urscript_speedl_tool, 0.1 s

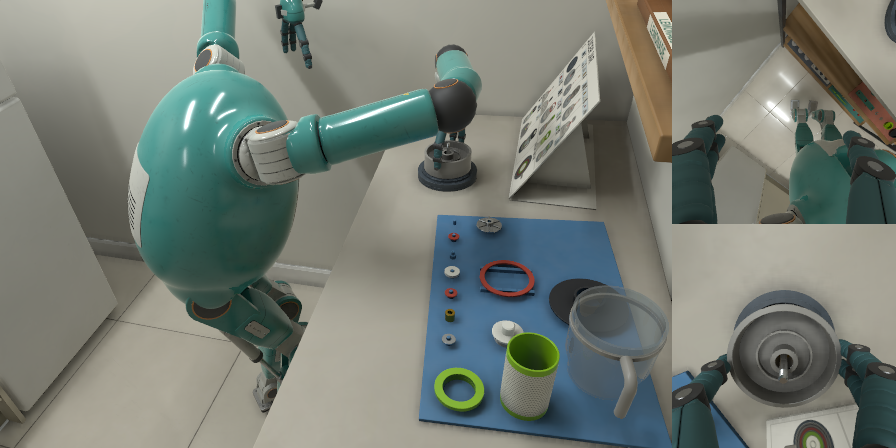R 217 696 1190, -1 100 -1, 52 1 85, 109, tips 0 -64 146, 12 62 147, -12 63 147. L -147 489 1407, 0 100 0, 40 0 -92, 126, tips 0 75 145, 12 -74 147, -12 -74 147. Base. Camera 767, -6 60 80, 100 9 0

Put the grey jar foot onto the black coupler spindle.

speedl(in_tool([0.005, 0.000, 0.022, 0.00, 0.00, 0.00]), a=5) # right
rq_move(64) # right
set_thumb([0.000, 0.000, 0.000]) # right
set_index([0.000, 0.000, 0.000]) # right
set_middle([0.000, 0.000, 0.000]) # right
speedl(in_tool([0.000, 0.000, 0.000, 0.00, 0.00, 0.00]), a=5) # left
rq_move(0) # left
set_thumb([0.000, 0.000, 0.000]) # left
set_index([0.000, 0.000, 0.000]) # left
set_middle([0.000, 0.000, 0.000]) # left
set_base([0.000, 0.000, 0.00])
